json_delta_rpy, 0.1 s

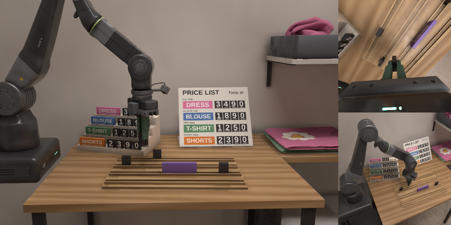R 512 -104 928, 0 0 -100, 60 -80 0, 11. Base. Camera 572 -1167 1225, 2 98 -20, 100 -3 -1

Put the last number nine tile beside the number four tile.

{"arm": {"position": {"x": -0.8, "y": 17.7, "z": 4.9}, "rotation": {"roll": 0.0, "pitch": -0.1, "yaw": 7.5}, "grip": 0.00}}
